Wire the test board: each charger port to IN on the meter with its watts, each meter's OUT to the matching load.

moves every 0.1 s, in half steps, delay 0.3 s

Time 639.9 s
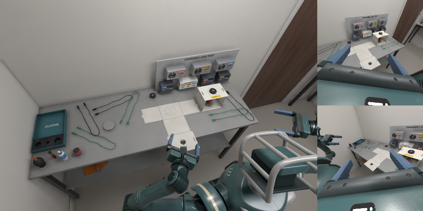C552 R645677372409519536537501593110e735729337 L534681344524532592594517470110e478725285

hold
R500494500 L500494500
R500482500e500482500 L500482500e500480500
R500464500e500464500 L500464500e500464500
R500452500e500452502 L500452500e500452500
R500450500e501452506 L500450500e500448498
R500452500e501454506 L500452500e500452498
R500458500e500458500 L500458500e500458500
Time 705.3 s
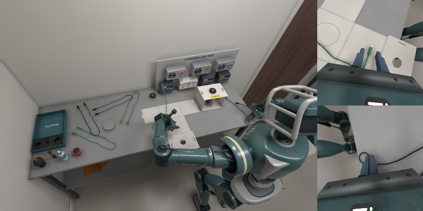C552 R676781442459590488471500596002e759706413 L540770421557577528544500410033e510702335

hold
R500500500500500498510 L510508500500506500500
R500500500500500498517 L521518502500514500500
L527526503500516500500e502502532
L525526502500516500500e503506528
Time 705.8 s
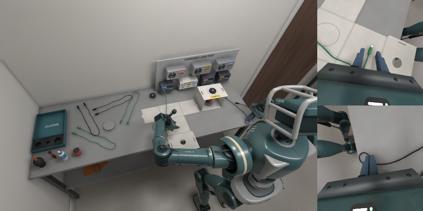C552 R676781442459591488471500596002e759706413 L540770421557577528544500410033e510702335

R502494502 L516526499500510500500e503512518
R507486503 L506528499e503508514
R513472504 L500522500e501506508
R516456507500502502510 L500512498
R511444514500506500500 L501504494
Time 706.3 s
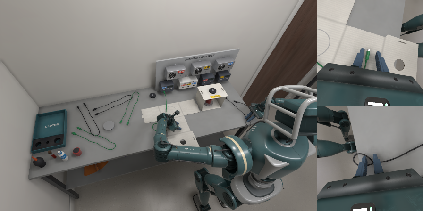C552 R677780442460591488471500596019e760706412 L545777422561577521533500406033e510704341

R500438522500514500530 L502498489
R482436534500522498500 L504494489
R468432545500530498538 L506490489
R457432553500534498500 L504490489
R453430553500536498533 L504490487
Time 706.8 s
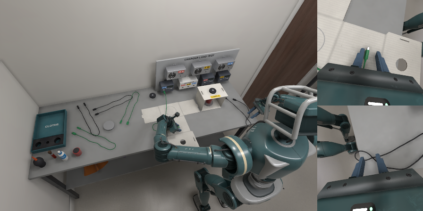C552 R678767446459591491479500598042e761702410 L546779420561577521533500406033e510704340

R453430553502538498500 L504490489
R453430553502538498517e460492550 L502488489
R451430554500538498500e455488553 L493486495500498500500
R451432554500538498500e449484554 L482484501500494500500
R449438554500538498500e443488553 L475482507500492500500
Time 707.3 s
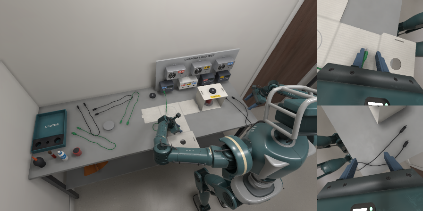C552 R667748460460592504511500599087e753703422 L547777417560577521533500406033e510703336

R447444555500538498500e438484552 L471480509500492500500
R439460556500538498500 L471482509500492500500
R433476557500538498500 L477486506500492500500
R425488559500536498500 L487490505
R424496561502536498500
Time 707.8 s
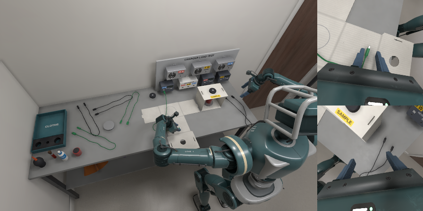C552 R653731474465592516544501590090e736698436 L541772418559577525539500408033e509702334

R422500561502538498500
R423502559500538498500
R423506555500536500500
R422512551500536500500
R421522543500536500500
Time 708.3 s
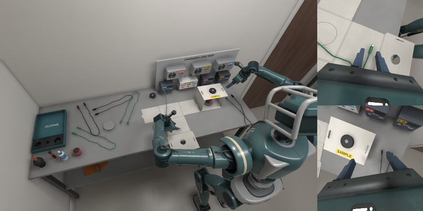C552 R633729490475593526572500570090e711696447 L539770419558577526541500409033e509701333

R421530535500536500500
R424534528500534500500
R429534523500530498500
R448528516500522500500
R467518510502514500500
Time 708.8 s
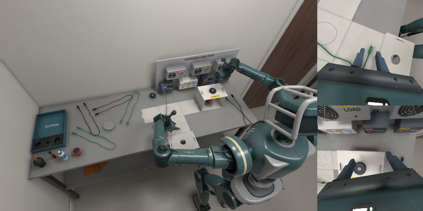C552 R612734501485594531591501542090e682695447 L539770419558577526541500409033e509701333

R487510506
R494504501500502500500
hold
R500502500
hold
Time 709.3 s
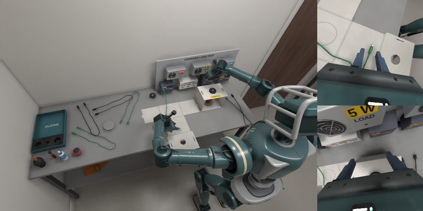C552 R602739504491594533596500528090e668695444 L539770419558577526541500409033e509701333

hold
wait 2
R499510504
R499522508
R498536511
R500542512
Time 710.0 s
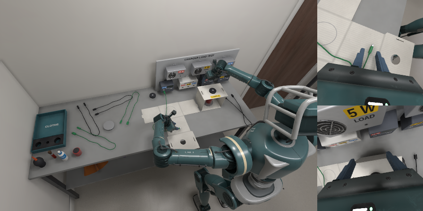C552 R602740505491594533596500528090e668696444 L539770419558577526541500409033e509701333

R499544508
R498540502
R499530496
R504520489
R507508480
